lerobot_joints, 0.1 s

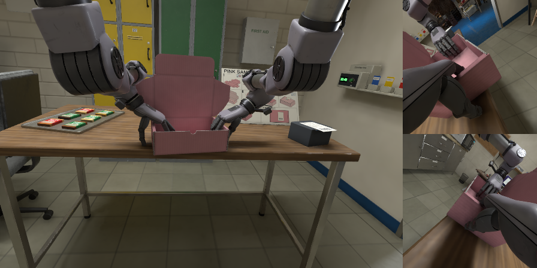R joints 19 3 67 50 -95 -102, 451 -159 822, -1 19 -98, -18 97 19, 11, tips 16 49 124, 23 74 125, 5 75 125, -13 72 121, -34 77 109. L joints 9 -9 80 30 -86 -85, 429 93 816, 0 -3 -100, -8 100 -3, 69, tips 15 -8 124, 24 -86 125, 5 -100 125, -14 -86 121, -36 -86 109. Torso joints 585. Base. Camera -268 18 1097, 94 -12 -33, -10 -99 6
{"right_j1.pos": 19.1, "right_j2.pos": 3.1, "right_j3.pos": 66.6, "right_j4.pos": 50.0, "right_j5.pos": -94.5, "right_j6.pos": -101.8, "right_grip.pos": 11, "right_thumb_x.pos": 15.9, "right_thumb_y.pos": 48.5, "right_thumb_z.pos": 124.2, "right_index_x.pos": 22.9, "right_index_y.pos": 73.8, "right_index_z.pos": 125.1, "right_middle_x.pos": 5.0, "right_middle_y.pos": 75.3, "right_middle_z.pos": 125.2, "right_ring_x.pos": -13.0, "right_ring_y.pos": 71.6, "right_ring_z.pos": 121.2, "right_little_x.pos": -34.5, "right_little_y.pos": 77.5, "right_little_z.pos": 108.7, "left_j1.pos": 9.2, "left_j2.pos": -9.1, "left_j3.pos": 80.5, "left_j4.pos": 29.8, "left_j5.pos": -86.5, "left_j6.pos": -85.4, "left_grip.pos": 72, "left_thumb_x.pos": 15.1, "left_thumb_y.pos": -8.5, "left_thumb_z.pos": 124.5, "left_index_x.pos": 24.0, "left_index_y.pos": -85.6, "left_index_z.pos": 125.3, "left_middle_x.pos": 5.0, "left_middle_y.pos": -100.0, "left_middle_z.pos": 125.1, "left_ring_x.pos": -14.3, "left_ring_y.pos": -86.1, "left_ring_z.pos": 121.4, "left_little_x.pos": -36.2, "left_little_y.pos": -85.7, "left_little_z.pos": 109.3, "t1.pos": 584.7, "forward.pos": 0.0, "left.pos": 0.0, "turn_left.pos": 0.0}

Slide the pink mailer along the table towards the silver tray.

{"right_j1.pos": 19.2, "right_j2.pos": 2.9, "right_j3.pos": 65.2, "right_j4.pos": 49.8, "right_j5.pos": -94.0, "right_j6.pos": -101.5, "right_grip.pos": 0, "right_thumb_x.pos": 16.4, "right_thumb_y.pos": 59.0, "right_thumb_z.pos": 120.2, "right_index_x.pos": 22.9, "right_index_y.pos": 71.8, "right_index_z.pos": 124.6, "right_middle_x.pos": 5.0, "right_middle_y.pos": 75.2, "right_middle_z.pos": 125.3, "right_ring_x.pos": -13.1, "right_ring_y.pos": 70.8, "right_ring_z.pos": 121.4, "right_little_x.pos": -34.3, "right_little_y.pos": 75.7, "right_little_z.pos": 109.2, "left_j1.pos": 8.4, "left_j2.pos": -9.3, "left_j3.pos": 79.7, "left_j4.pos": 28.7, "left_j5.pos": -85.5, "left_j6.pos": -85.9, "left_grip.pos": 70, "left_thumb_x.pos": 15.5, "left_thumb_y.pos": -10.5, "left_thumb_z.pos": 124.6, "left_index_x.pos": 24.0, "left_index_y.pos": -83.1, "left_index_z.pos": 125.3, "left_middle_x.pos": 5.0, "left_middle_y.pos": -97.0, "left_middle_z.pos": 125.1, "left_ring_x.pos": -14.3, "left_ring_y.pos": -82.6, "left_ring_z.pos": 121.4, "left_little_x.pos": -35.7, "left_little_y.pos": -82.2, "left_little_z.pos": 109.3, "t1.pos": 583.1, "forward.pos": -0.1, "left.pos": 0.1, "turn_left.pos": 0.0}
